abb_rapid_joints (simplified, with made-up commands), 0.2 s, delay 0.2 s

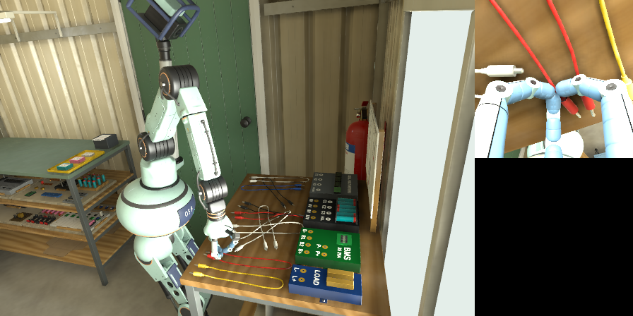R joints 34 34 121 10 20 106, 325 -237 0, 0 0 -100, -86 -51 0, 1, tips 0 -8 133, 11 5 133, -5 2 134. Torso joints 299. Base. Camera 714 -1020 711, -33 86 -39, 94 32 -9
MoveAbsJ [34.5,33.9,121.2,10.1,20.2,105.7], v10, fine, tool0;
g_MoveTo 1.0;
Set_thumb [0.0,-7.7,132.9];
Set_index [11.3,5.0,133.4];
Set_middle [-5.0,2.3,133.6];
Set_torso [298.9];
Set_base [0.0,0.0,0.0];

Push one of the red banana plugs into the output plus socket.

MoveAbsJ [34.6,33.6,121.2,10.2,20.5,105.6], v20, fine, tool0;
g_MoveTo 0.0;
Set_thumb [0.0,3.3,124.9];
Set_index [-3.7,-1.9,121.4];
Set_middle [9.0,-4.7,120.6];
Set_base [-0.1,-0.2,0.0];
